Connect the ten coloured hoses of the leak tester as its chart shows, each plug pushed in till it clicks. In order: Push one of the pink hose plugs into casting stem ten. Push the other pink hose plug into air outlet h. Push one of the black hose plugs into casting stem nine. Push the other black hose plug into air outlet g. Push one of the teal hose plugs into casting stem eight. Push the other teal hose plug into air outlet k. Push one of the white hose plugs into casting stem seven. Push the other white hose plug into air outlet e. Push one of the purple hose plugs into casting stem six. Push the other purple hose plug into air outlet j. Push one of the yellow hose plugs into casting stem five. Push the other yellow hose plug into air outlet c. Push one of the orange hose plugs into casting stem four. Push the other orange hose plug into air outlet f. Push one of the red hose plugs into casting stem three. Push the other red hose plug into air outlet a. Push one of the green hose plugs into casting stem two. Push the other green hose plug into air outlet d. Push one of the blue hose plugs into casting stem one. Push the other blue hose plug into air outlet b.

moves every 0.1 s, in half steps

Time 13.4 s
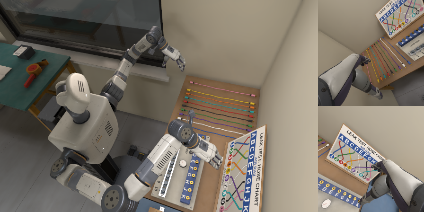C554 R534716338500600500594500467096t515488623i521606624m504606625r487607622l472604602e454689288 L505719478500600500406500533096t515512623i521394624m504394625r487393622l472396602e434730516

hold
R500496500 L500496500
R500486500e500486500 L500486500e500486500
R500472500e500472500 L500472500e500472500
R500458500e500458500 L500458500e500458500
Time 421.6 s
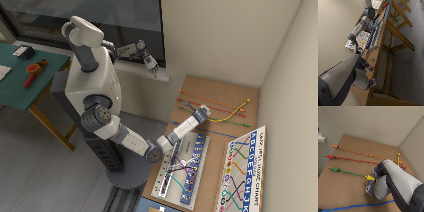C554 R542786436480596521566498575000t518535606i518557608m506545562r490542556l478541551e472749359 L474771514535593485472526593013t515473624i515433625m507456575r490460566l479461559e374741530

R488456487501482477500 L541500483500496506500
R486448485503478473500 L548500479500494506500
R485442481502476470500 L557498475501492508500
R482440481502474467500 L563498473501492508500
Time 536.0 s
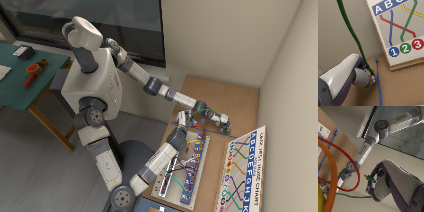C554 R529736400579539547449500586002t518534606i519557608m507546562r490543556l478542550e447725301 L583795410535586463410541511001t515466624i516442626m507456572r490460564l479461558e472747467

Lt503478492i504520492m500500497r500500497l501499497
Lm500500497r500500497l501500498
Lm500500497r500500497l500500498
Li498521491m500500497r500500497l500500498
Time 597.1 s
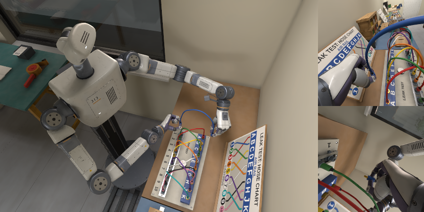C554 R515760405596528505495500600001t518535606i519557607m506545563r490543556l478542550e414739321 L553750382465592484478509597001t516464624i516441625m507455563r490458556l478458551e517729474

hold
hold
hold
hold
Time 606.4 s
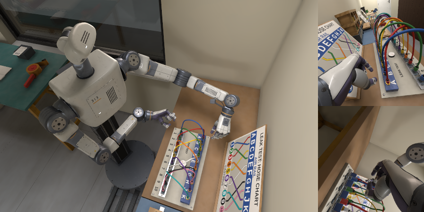C554 R501778417574526438566493575014t517527606i517567608m506543574r490540566l479539559e400763364 L557770392463593494506509599010t515471625i515435626m506457573r490460565l478461560e517731467

R477452520e472510529 L513456564500456500500
R480456520e476508527 L510456573499462502500
R483462517 L509460569499468502500
R487468512 L508466558500474503500
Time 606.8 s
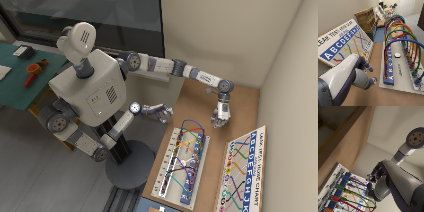C554 R497769421574526438566493575014t517527606i517567608m506543574r490540566l479539559e395764369 L559761405465592484481509598010t515471625i515435626m506457574r490460566l478461560e513729486

R492480506 L505480534502484501500
hold
hold
hold
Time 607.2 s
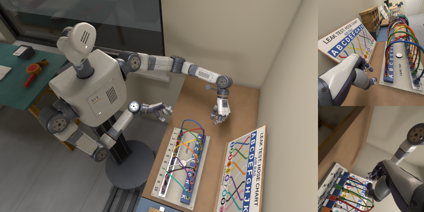C554 R497768422574526438566493575014t517527606i517567608m506543574r490540566l479539559e395764369 L560759408465592483476509597010t515471625i515435626m506457574r490460566l478461560e511727491

hold
hold
hold
hold
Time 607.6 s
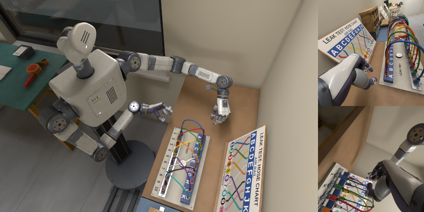C554 R497768422574526438566493575014t517527606i517567608m506543574r490540566l479539559e395764369 L560759408465592483477509597010t515471625i515435626m506457574r490460566l478461560e511727491

hold
hold
hold
hold
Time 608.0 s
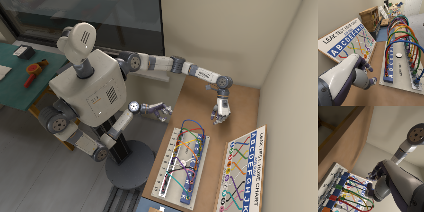C554 R497768422574526438566493575014t517527606i517567608m506543574r490540566l479539559e395764369 L560759408465592483477509597010t515471625i515435626m506457574r490460566l478461560e511727491

done
